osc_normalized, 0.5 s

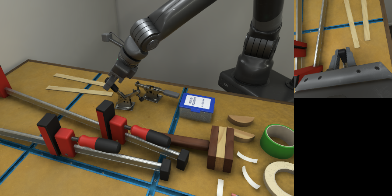R 736 -25 92, 48 -36 -80, -60 -80 0, 22. Camera 883 587 511, -34 -71 -62, -90 44 -2

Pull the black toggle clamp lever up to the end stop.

[-0.037, 0.026, 0.022, -0.094, -0.138, 0.002, 0.99]
